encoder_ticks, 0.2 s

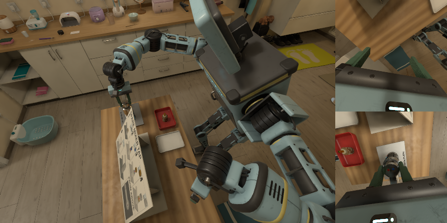R joints 128 28 -100 73 -73 82 -49, 607 -154 169, -1 17 -99, 100 5 0, 41. L joints 145 77 -98 123 106 -103 -4, 383 371 239, 0 0 -100, -78 -63 0, 110. Torso joints 397. Base. Camera 515 457 825, -15 -59 -80, -96 28 -3
3504,2367,914,2884,1223,2981,1491,41,3702,2925,932,3445,3253,881,2003,110,397,0,0,2048

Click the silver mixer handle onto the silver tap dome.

3500,2370,913,2889,1219,2975,1493,30,3702,2925,932,3445,3253,881,2003,110,397,0,0,2048
